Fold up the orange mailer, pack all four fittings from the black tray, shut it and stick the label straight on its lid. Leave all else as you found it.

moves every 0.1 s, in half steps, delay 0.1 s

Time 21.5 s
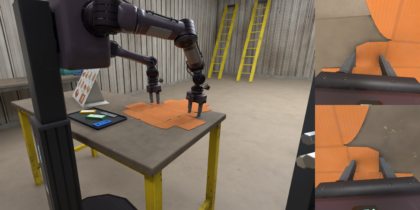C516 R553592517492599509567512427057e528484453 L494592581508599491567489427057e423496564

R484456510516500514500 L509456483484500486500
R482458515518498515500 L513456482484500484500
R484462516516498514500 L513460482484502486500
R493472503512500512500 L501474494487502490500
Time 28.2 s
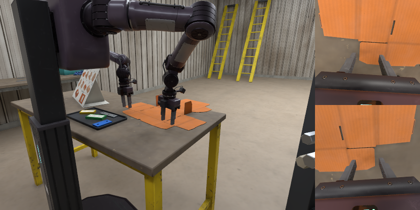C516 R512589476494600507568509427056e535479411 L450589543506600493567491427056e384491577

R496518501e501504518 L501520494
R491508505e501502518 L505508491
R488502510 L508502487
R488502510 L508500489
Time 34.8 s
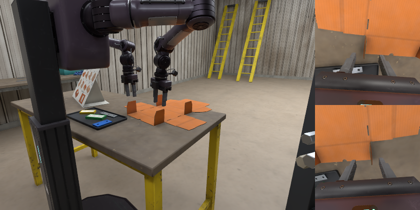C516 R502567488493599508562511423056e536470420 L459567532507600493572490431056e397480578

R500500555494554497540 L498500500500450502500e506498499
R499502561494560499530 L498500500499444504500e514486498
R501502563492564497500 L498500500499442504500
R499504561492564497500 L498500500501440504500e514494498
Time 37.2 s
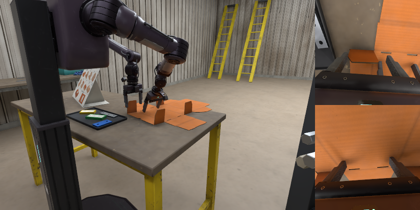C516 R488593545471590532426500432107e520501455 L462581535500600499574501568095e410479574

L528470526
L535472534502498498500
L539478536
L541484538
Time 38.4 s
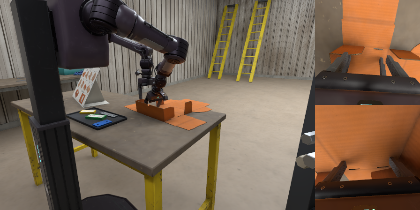C516 R488593545471590532426500432107e520501456 L482575554499600499573501568094e418474571

hold
hold
hold
L503504505
L507504507
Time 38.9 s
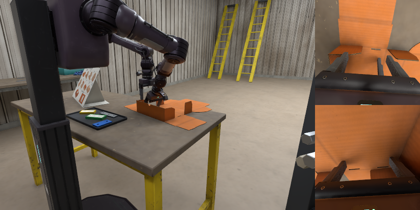C516 R488593545471590532426500432107e520501456 L483576555499600499573501568094e419475571

L505484507
L507464509
L525460524
L545468541
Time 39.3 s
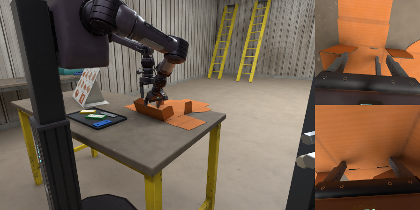C516 R488593545471590532426500432107e520501456 L485572556500600500573500568094e419473571

L565482556
L570500563
L555522553
L535542534
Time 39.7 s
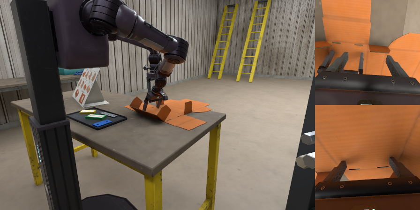C516 R488593545471590532426500432107e520501456 L497568568500600500573500568094e429472565

L514556516
L501562504
L496558499
L494548497
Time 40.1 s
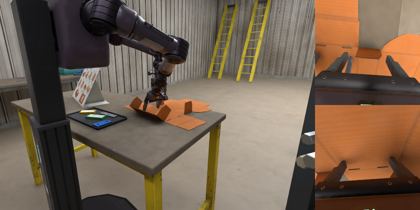C516 R488593545471590532426500432107e520501455 L502579572500600500573501568094e436480559

L493528495
L489506490e497496508
L487490490
L487480492
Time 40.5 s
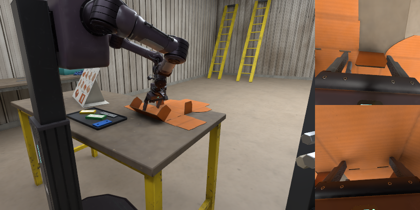C516 R488593545471590532426500433107e520501455 L501586571500600500573500568095e435483558

L484474487
L478470483
L475468478
L469470475
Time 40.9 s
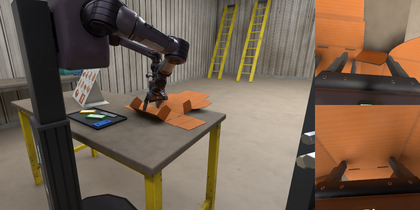C516 R488593545471590532426500432107e521501455 L498581569501600501573499568095e431478563

L464474470
L460478468498502502500
L456484467498508502500
L452494469497514504500
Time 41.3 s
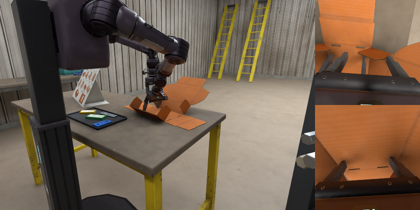C516 R488593545471590532426500432107e521501455 L492574563501600501573498568095e424474568

L450502470497524504500
L449508474497534504500
L452514481497540504500e480490509
L456516485499540504500
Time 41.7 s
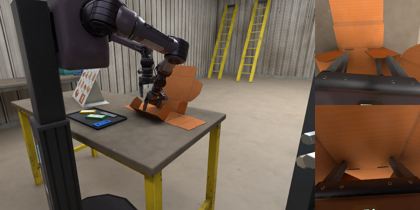C516 R488593545471590532426500432107e520501455 L483573557501600501584498554095e417473572

L461516488499540504500
L467516491497540504500
L474512496498536502500
L480508499498530502500
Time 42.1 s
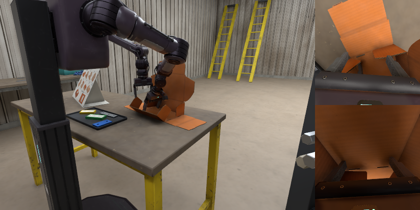C516 R488593545471590532426500432107e520501455 L475576555501600501596499527094e413471574

L488508500500516502500
L494510499500506502500
L494510499
L494510497
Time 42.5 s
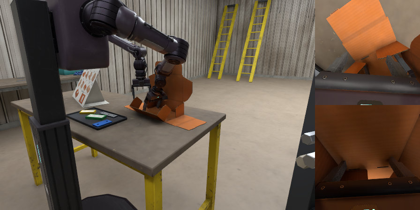C516 R488593545471590532426500432107e520501455 L473577555501600501599498514094e412470574

hold
hold
R508508485493498493467
R518488474490498488500
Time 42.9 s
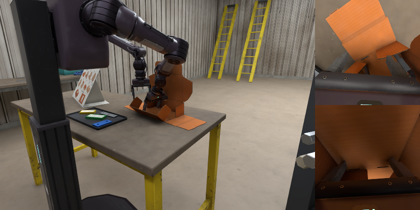C516 R488593545471590531426500432107e520501455 L473577555502600501599498514094e411471574

R528458464486500486500e518460499
R532430462484500486500e520444503
R534424459480500483500
R535422457480500483500
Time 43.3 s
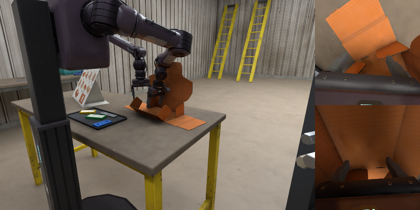C516 R494583538481596521426500432083e524494455 L473577555502600501599498513094e411470575

R536426451480498483500
R535434442482498483500e515438494
R529456423486500488500e520442477
R524480403487500490500e525450451
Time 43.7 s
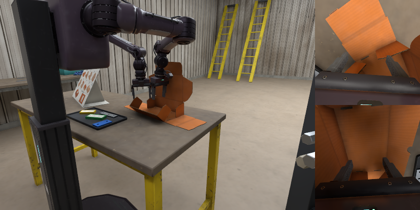C516 R502568527494599509427501432074e527481454 L473577555502600501599498513094e411470575

R520496392491500493500e525466441
R516504389493500495500e522486431
R515508397493500495500e518494430
R512516405e511502439
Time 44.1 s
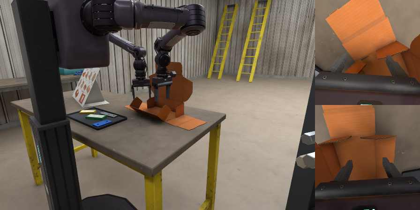C516 R507568504499600502426501432074e533474440 L473577555502600501599498513094e411470574

R507526440496500497500
R504538476
R510530503
R519508519
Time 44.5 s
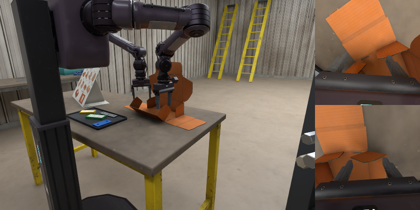C516 R509574493500600500426500432074e535475431 L473577555502600501599498514094e411470574

R526496526
R532492531
R537498534
R537504534
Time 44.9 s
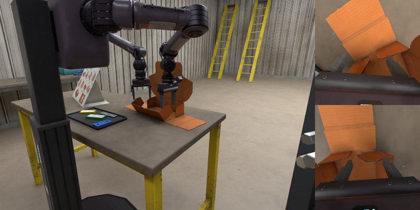C516 R515573499500600500426500432074e534476434 L473577555502600501599498514094e411470574

R534508531
R528512526
R523512520
R514512514
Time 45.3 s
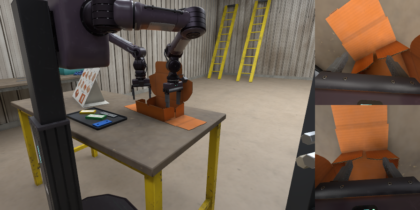C516 R522575505500600500426500432074e533476439 L473577555502600501599498514094e411470574

R507514507
R500516502
R500516500
hold
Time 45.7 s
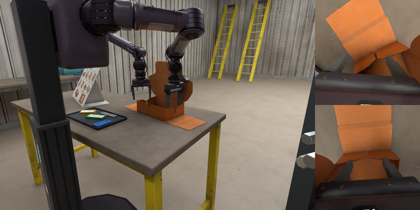C516 R523576507500600500426500432074e533477441 L473577555502600501599498514095e411470574

hold
R500516500500500500495 L494488497497500506462
L494468499497502506500
L488454512500508502500
L474456524500518502500
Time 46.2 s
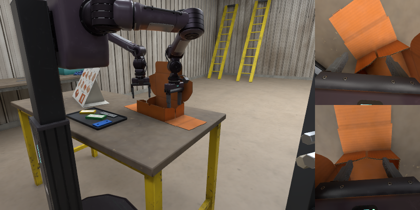C516 R523576507500600499426500432074e533477441 L472574554501600500599499513094e411469575

L453480544500534500500
L439506558500548500500
L441520558498554498500
L454528552499556496500
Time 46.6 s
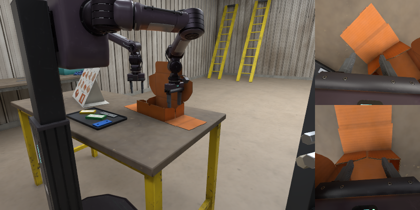C516 R523576507500600499426500432070e533477441 L463569563500600500599500489056e400464577

L469536546499556494500
L480540540497556493500e473520504
Re500502502 L485538532497552493500e481526503
L488532527497544495500e483530504
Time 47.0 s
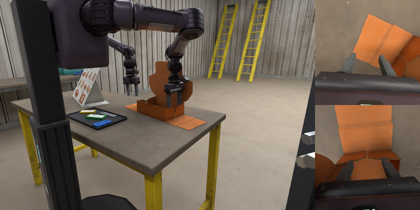C516 R523576507501600499426500432070e533477441 L455577573504600497586495449057e391466579

L491524521499534496500
L494518515501524496500
L497508506500512498500
hold
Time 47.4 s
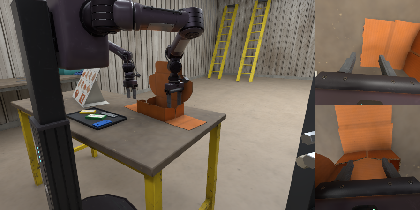C516 R523576507501600499426500432070e533476441 L453583578506600494569492428057e388471579

hold
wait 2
L502498500
L504498501
hold
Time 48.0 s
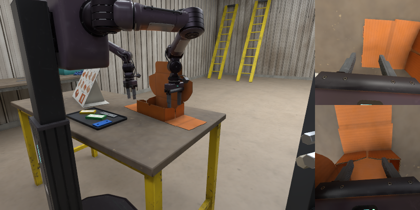C516 R523576507501600499426500432070e533476441 L453583578506600494568491427057e388471579

hold
hold
L503518494
L507536491
L507542491
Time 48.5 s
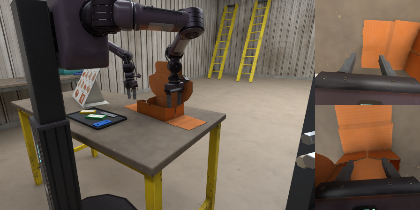C516 R523576507501600499426500432070e533476441 L453584578506600494568491427057e389471579

L507540493
L505532495
L505520495
L509508491
